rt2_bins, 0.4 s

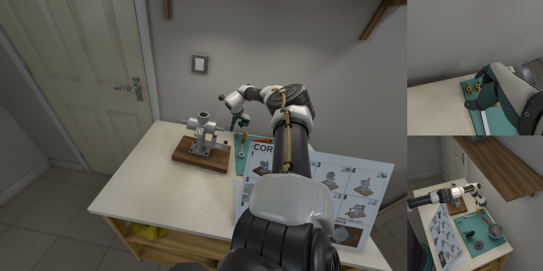R 349 -767 74, 2 0 -100, -26 -97 0, 44, tips 15 6 125, 15 87 126, 6 43 74, -10 40 66, -21 39 60. Base. Head -52 34. Camera 99 -76 549, 45 -64 -62, -78 -62 8

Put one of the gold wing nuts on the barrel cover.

0 121 123 122 128 131 131 139 128 128 128 128 128 128 128 128 128 128 128 128 128 128 128 128 128 128 128 128
